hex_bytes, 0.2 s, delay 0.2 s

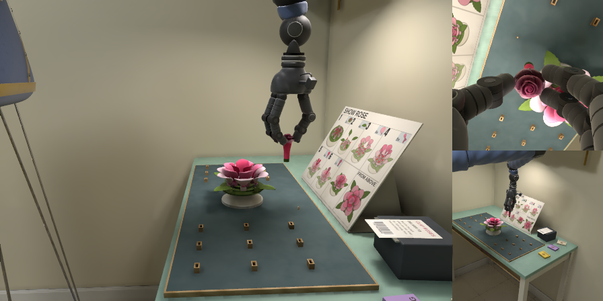R 164 156 813, -3 100 3, -93 -2 -37, 29, tips 0 -26 176, 15 25 178, -15 26 178. Base. Camera 1174, 0 23 97, 100 2 0

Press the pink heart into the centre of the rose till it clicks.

69D96381C800800800E80800800800800800800800800800800800800
